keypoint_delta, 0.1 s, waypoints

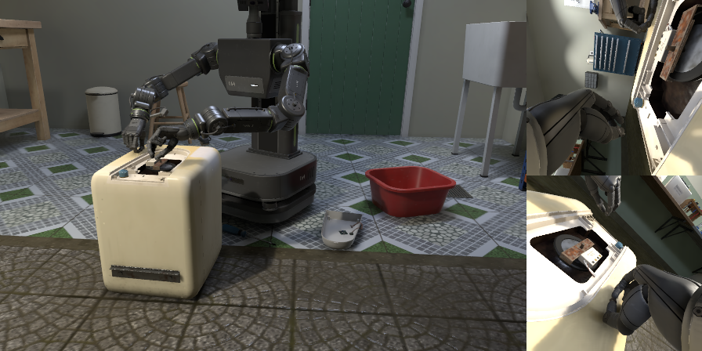R -422 377 1373, -1 100 -6, -16 -6 -99, 2, tips 15 28 89, 16 47 91, 6 38 55, -9 35 49, -18 34 45. L -312 328 1172, -44 68 -59, 89 41 -20, 2, tips 12 -32 105, 20 -47 105, 5 -47 105, -8 -34 55, -18 -33 50. Base. Camera 779, 0 31 95, 100 0 0

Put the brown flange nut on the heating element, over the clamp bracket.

R500497501499500495501501503t500502500i500498500m500499502r500499501l500499502 L499499500505504499497501501t500500500i500499501m500500500r500500500l500500500 B500500500
